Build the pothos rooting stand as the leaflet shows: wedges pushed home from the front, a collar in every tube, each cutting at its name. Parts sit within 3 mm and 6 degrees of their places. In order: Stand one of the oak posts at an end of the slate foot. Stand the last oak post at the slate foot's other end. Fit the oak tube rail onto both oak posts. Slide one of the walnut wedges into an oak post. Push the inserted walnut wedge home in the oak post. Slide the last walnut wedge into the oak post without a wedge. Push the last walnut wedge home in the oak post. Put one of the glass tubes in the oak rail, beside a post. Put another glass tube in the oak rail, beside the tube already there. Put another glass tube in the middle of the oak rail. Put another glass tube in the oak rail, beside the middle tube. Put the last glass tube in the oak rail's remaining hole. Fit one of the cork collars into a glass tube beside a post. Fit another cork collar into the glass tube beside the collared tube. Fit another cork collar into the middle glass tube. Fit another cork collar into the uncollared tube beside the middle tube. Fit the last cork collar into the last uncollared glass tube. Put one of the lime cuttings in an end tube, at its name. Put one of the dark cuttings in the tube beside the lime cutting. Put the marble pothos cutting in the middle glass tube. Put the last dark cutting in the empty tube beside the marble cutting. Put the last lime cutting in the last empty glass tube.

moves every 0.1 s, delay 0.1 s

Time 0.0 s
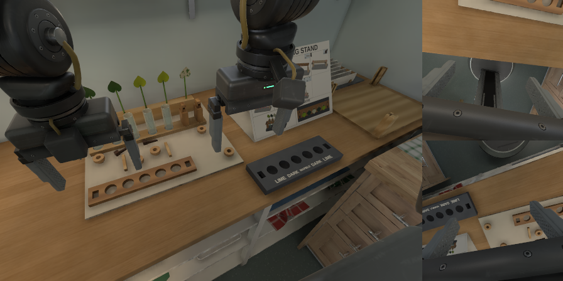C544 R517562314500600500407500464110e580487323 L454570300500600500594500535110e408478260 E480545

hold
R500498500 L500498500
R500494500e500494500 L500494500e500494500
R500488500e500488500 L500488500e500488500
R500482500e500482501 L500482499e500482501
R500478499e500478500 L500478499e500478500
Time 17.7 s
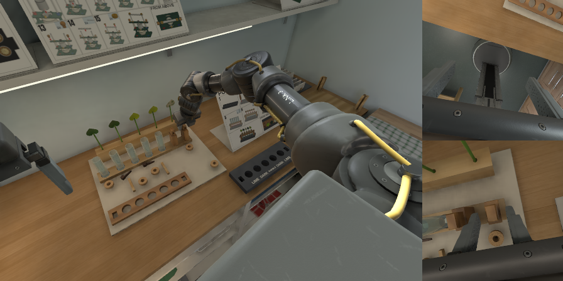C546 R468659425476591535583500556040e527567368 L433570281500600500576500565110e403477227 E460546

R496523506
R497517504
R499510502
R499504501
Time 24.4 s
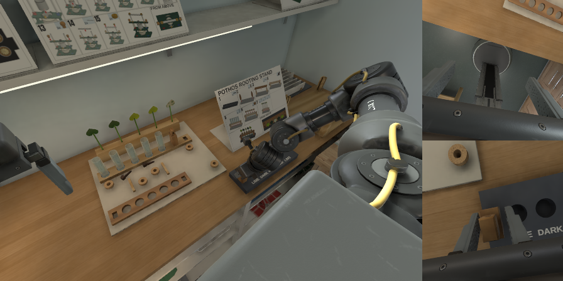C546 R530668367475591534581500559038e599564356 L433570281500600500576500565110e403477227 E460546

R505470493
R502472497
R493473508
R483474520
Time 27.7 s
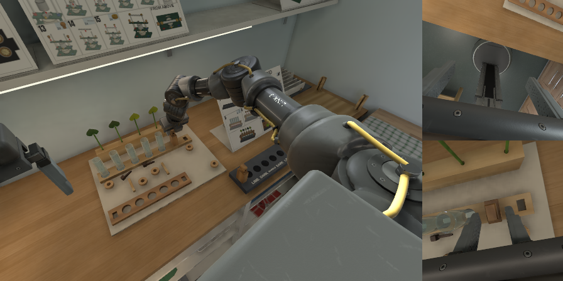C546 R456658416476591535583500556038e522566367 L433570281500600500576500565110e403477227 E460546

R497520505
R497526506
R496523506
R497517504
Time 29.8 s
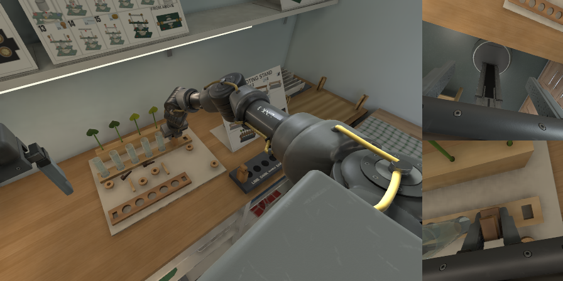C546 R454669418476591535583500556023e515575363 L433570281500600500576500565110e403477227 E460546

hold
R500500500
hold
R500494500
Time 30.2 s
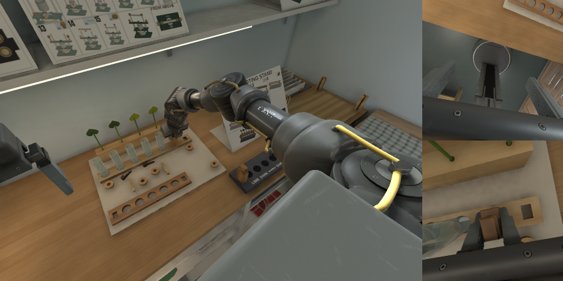C546 R454669419476591535583500556023e515575363 L433570281500600500576500565110e403477227 E460546

R500482499
R507473499
R519470497
R534472495
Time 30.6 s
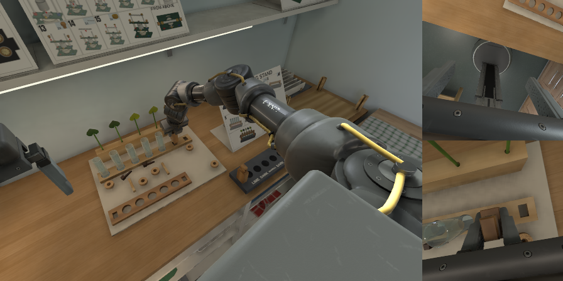C546 R459659418476590535583500556023e522569366 L434570281500600500576500565110e403477227 E460546

R546474494e553472515
R555479494e560475511
R558483493e563482506
R559487492e562486502
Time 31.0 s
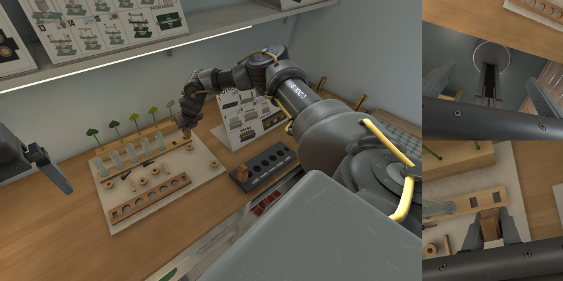C546 R479651415476590535583500556023e544560371 L433570281500600500576500565110e403477227 E460546

R559490492e561491497
R561492493500499499500e561493493
R560493494e558492490
R562498493
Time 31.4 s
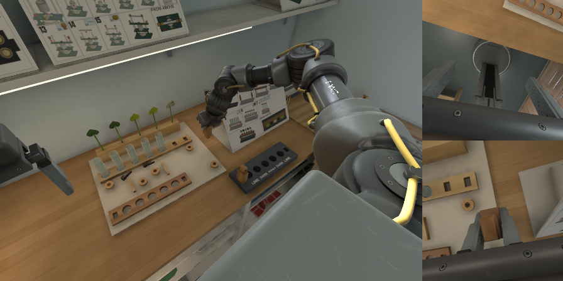C546 R500649413476590535582499557023e568556369 L433571281500600500576500565110e403478228 E460546

R561497494499500500500
R560498495
R560499496
R560499496
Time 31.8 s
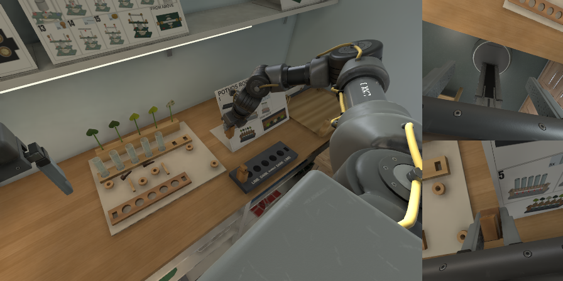C546 R524647411476591535582500557023e589555362 L433570281500600500576500565110e403477227 E460546

R560499497500499500500
R561500497
R560501497
R560502497
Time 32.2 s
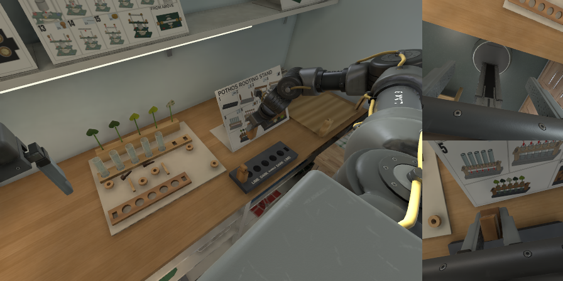C546 R551647410476591534581500558023e607556350 L433570281500600500576500565110e403477227 E460546

R560504498
R560506498500499500500
R560509498
R556515498
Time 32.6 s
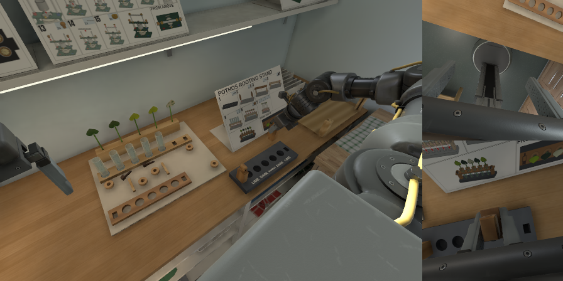C546 R572650410475591534581500559023e618556340 L433570281500600500576500565110e403477227 E460546

R549521498
R537526498
R521528499
R508523500
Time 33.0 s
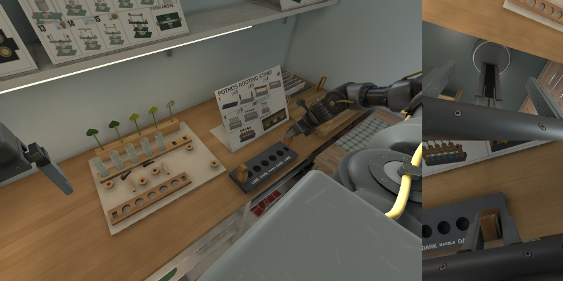C546 R587661410475591534581500559023e619557338 L433570281500600500576500565110e403477227 E460546

R501512500
hold
hold
hold
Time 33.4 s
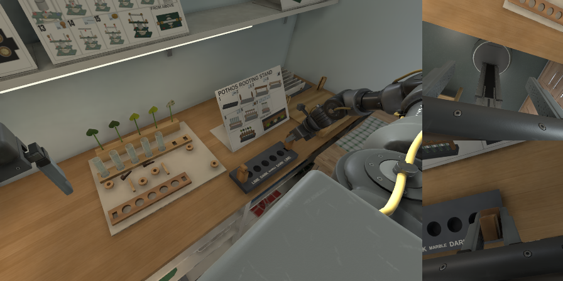C546 R588662409475591534581500559023e618557340 L433570281500600500576500565110e403477227 E460546

R499501500
R497503501
R497505502
R499505501
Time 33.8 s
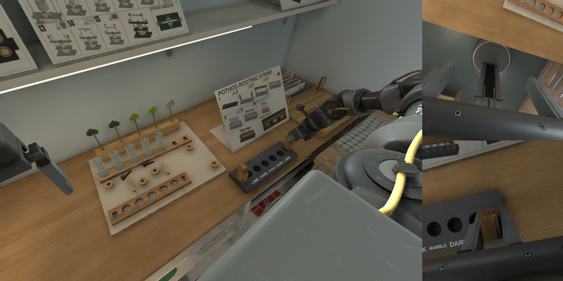C546 R587664410475591534581500559023e617558341 L433570281500600500576500565110e403477227 E460546

R500506500
R500507499
R500505499
hold
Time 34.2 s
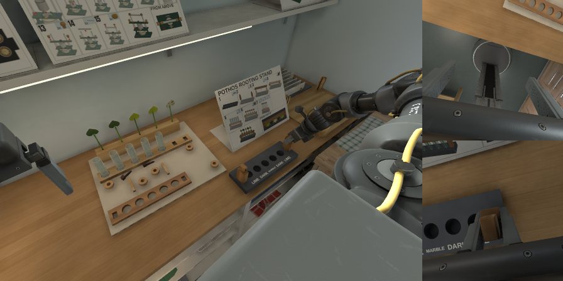C546 R587666410475591534581500559023e616558342 L433570281500600500576500565110e403477227 E460546

hold
hold
hold
R500503499
R500507500
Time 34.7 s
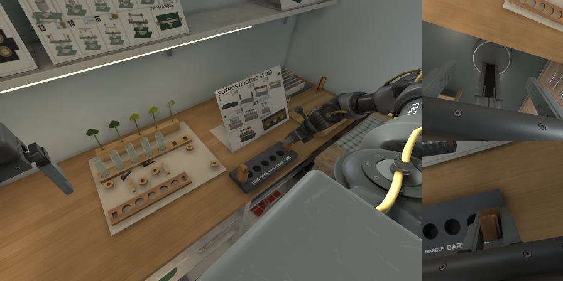C546 R587667410475591534581500559023e615559342 L433570281500600500576500565110e403477227 E460546

R500508500
R500506500
hold
R500501500500500500515
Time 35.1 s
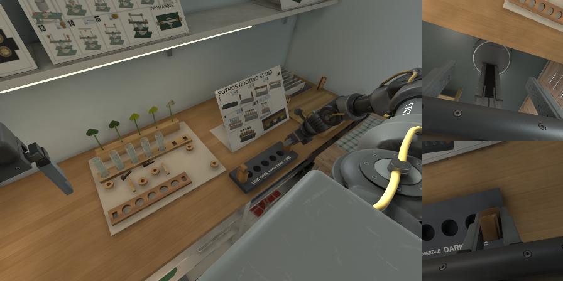C546 R587669410475591534581500559023e614559344 L433570281500600500576500565110e403477227 E460546

hold
hold
hold
hold
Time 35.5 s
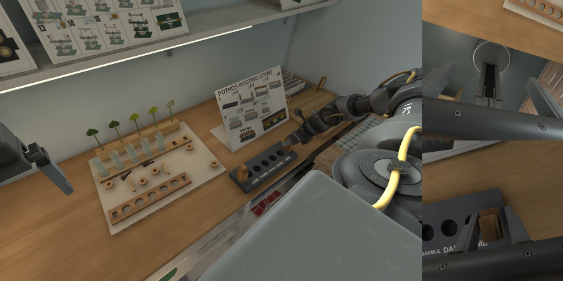C546 R587669410475591534581500559038e614559344 L433570281500600500576500565110e403477227 E460546

hold
R502487496
R504475493500500500538
R504463489
R500460485499501500500
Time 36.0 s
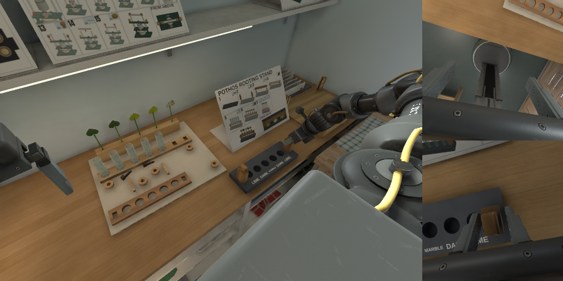C546 R588663408475591534581500559038e620557337 L433570281500600500576500565110e403477227 E460546

R488464482496505498500
R474473480493508496500
R459484480491511494500
R450492479490513494500
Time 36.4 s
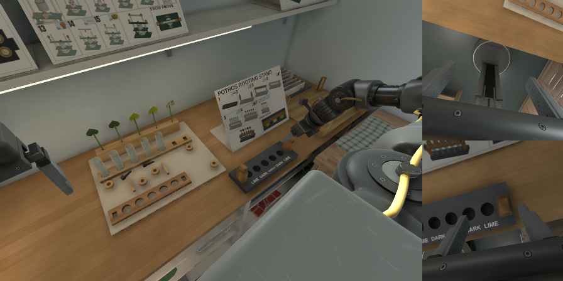C546 R580649400483594530586500550076e622555335 L433570281500600500576500565110e403477228 E460546

R445499479489514495500
R444502479489515495500
R445504479490516496500
R445505479491517497500
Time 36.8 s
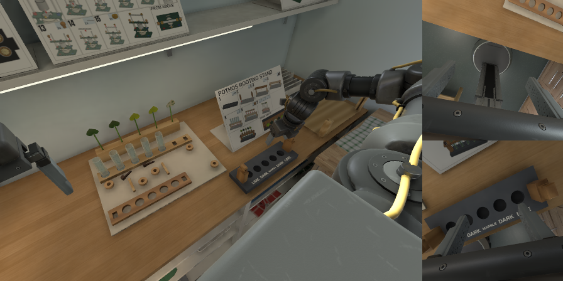C546 R559650392494598519595500532076e610556348 L433570281500600500576500565110e403477227 E460546

R445506479492517498500
R445506480493517498500e448503534
R444506480493518499500
R444505481494518499500
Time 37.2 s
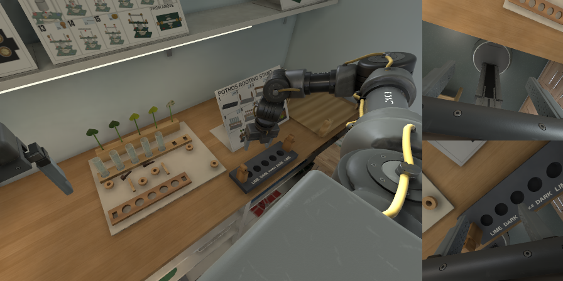C546 R540652384499599511599500512076e590558361 L433570281500600500576500565110e403477227 E460546

R445506480495518500500
R444506480496519500500
R445506480496519501500
R444505481496519501500
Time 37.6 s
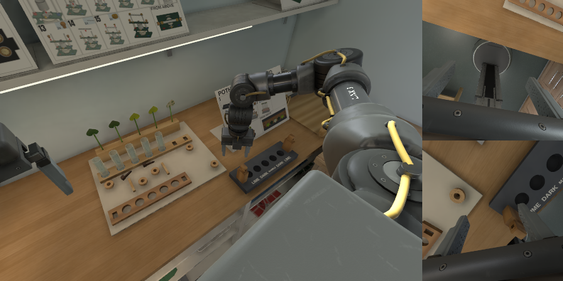C546 R518654377501600504599499486076e569562368 L433570281500600500576500565110e403477227 E460546

R445505481497519501500e445503509
R443505481498519501500e442496507
R444504481498519501500
R444504480498519501500
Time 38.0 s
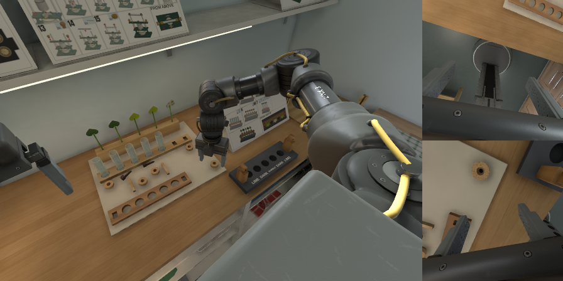C546 R496656369501600500592499461076e547562371 L433570281500600500576500565110e403477227 E460546

R445504479499518500500
R444505479500517500500
R445506479500517500500e443501489
R445506479500517501500e446498487
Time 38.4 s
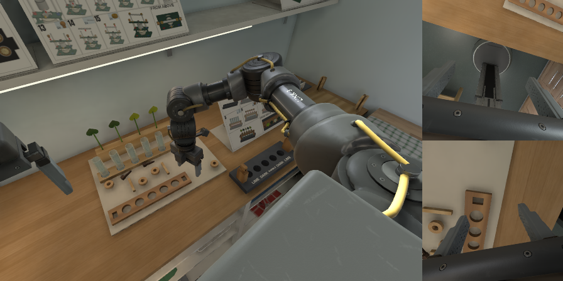C546 R474658361500600498580499439076e526565368 L433570281500600500576500565110e403477227 E460546

R445506479501516501500
R447511477501516500500
R452516479500514499500
R458524481500512499500
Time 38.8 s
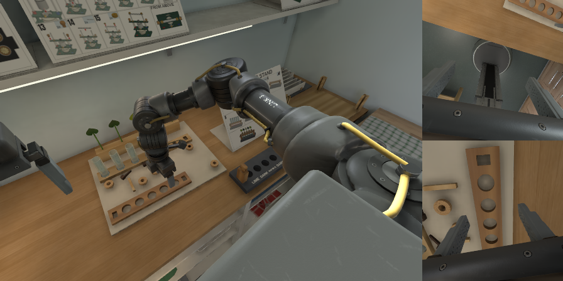C546 R453661352500600499564499423076e505569360 L433569281500600500576500565110e403477227 E460546

R472528487501508500500
R485528493501504500500
R495519498
R499507500
